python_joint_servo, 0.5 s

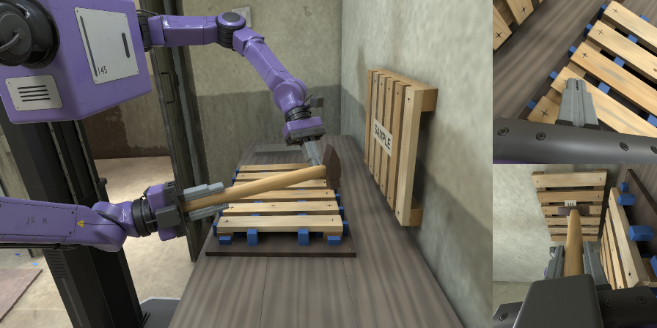R joints -8 68 123 120 97 -63 -123, 396 -201 926, 92 37 8, 13 -11 -99, 25. L joints 90 28 56 83 109 21 -32, 584 27 887, 28 -58 -77, -90 -44 0, 1. Torso joints 831. Base. Camera 554 -709 1193, -18 91 -36, 98 15 -10
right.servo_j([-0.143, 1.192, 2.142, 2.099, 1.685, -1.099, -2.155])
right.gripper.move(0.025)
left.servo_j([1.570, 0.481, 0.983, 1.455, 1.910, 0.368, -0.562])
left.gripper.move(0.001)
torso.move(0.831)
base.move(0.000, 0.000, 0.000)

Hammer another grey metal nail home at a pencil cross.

right.servo_j([-0.142, 1.176, 2.139, 2.082, 1.661, -1.120, -2.134])
right.gripper.move(0.000)
left.servo_j([1.444, 0.189, 1.082, 1.151, 1.940, 0.464, -0.656])
left.gripper.move(0.000)
torso.move(0.833)
